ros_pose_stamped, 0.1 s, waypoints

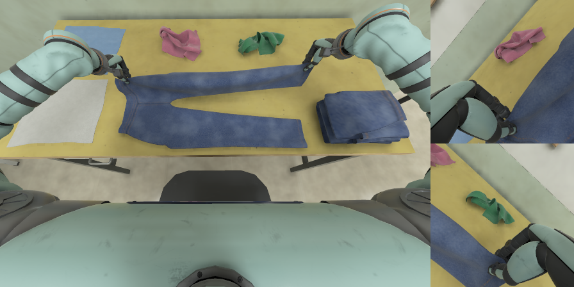R 538 -313 939, 0 11 -99, 100 0 0, 0, tips 14 31 104, 18 42 105, 4 40 105. L 519 319 903, 0 0 -100, -100 -1 0, 1, tips 12 -28 105, 18 -41 105, 2 -41 106. Base. Head 0 63. Camera 126 0 1325, 32 0 -95, 0 -100 0
right_pose: {position: {x: 0.5382, y: -0.3125, z: 0.9395}, orientation: {x: -0.705, y: -0.707, z: -0.039, w: 0.036}}
right_gripper: {position: 0.0000}
right_thumb: {thumb_x: 0.0137, thumb_y: 0.0306, thumb_z: 0.1042}
right_index: {index_x: 0.0184, index_y: 0.0417, index_z: 0.1054}
right_middle: {middle_x: 0.0039, middle_y: 0.0397, middle_z: 0.1048}
left_pose: {position: {x: 0.5187, y: 0.3185, z: 0.9035}, orientation: {x: -0.710, y: 0.704, z: 0.000, w: 0.002}}
left_gripper: {position: 0.0007}
left_thumb: {thumb_x: 0.0122, thumb_y: -0.0277, thumb_z: 0.1049}
left_index: {index_x: 0.0180, index_y: -0.0412, index_z: 0.1052}
left_middle: {middle_x: 0.0023, middle_y: -0.0409, middle_z: 0.1055}
base: {forward: 0.0000, left: 0.0000, turn_left: 0.000}
head: {pan: -0.001, tilt: 1.100}

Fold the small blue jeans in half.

right_pose: {position: {x: 0.5141, y: -0.3130, z: 0.9443}, orientation: {x: -0.705, y: -0.708, z: -0.028, w: 0.028}}
right_thumb: {thumb_x: 0.0170, thumb_y: 0.0636, thumb_z: 0.0857}
right_index: {index_x: 0.0142, index_y: 0.0177, index_z: 0.0914}
right_middle: {middle_x: 0.0043, middle_y: 0.0287, middle_z: 0.0982}
left_pose: {position: {x: 0.5040, y: 0.3189, z: 0.9102}, orientation: {x: -0.707, y: 0.707, z: 0.000, w: -0.001}}
left_gripper: {position: 0.0000}
left_thumb: {thumb_x: 0.0173, thumb_y: -0.0648, thumb_z: 0.0849}
left_index: {index_x: 0.0143, index_y: -0.0165, index_z: 0.0904}
left_middle: {middle_x: 0.0043, middle_y: -0.0296, middle_z: 0.0986}
base: {forward: 0.0005, left: 0.0005, turn_left: 0.000}
head: {pan: -0.002, tilt: 1.099}
